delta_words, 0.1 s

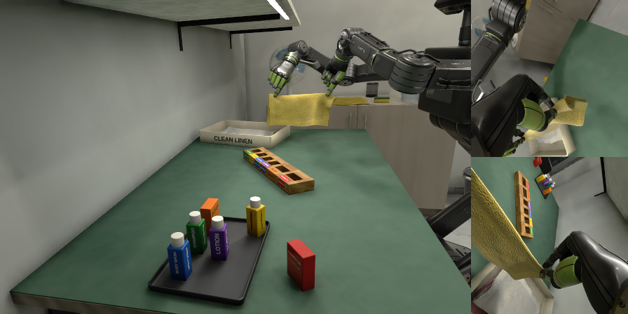R 152 178 1312, -46 89 1, -30 -14 -94, 0, tips 15 33 125, 18 46 124, 7 45 63, -10 43 56, -22 42 51. L 345 177 1244, -46 89 2, -29 -13 -95, 0, tips 16 -40 122, 16 -56 123, 7 -45 63, -10 -43 56, -22 -42 51. Base. Camera 382, -2 32 95, 100 5 0

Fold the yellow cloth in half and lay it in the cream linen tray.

R right 1t506549472i509462472m500500500r500500500l500500500 L right 3 down 1 near 1 tipaway 0t505464478i508537477m500501501r500500500l501501500 B507499497
